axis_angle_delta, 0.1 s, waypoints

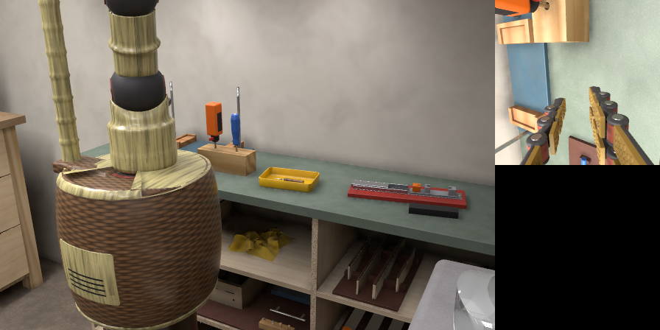R 429 255 942, 54 0 -84, -84 -3 -54, 29. Base. Camera -848 -811 1398, 81 48 -33, 50 -86 -2

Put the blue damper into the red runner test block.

position: 1.0 3.2 -0.2; rotation: -0.09 -1.00 0.01 0.7
base: 0.0 0.0 0.0
